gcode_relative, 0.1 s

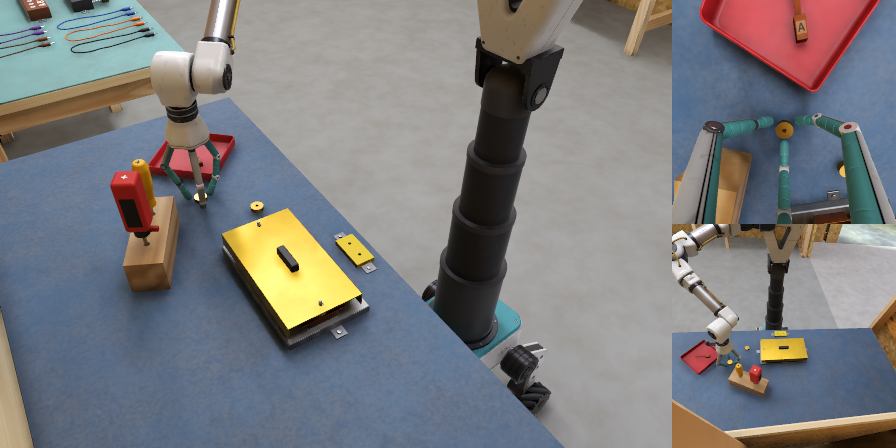R 524 -367 14, 0 0 -100, -68 73 0, 37, tips 0 -25 200, 22 12 200, -21 13 200. Base. Camera 884 592 808, -45 -59 -67, -79 61 0

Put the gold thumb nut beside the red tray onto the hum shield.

G91 G1 X0.0 Y0.0 Z0.0 A0.0 B0.0 C0.0 S27.0
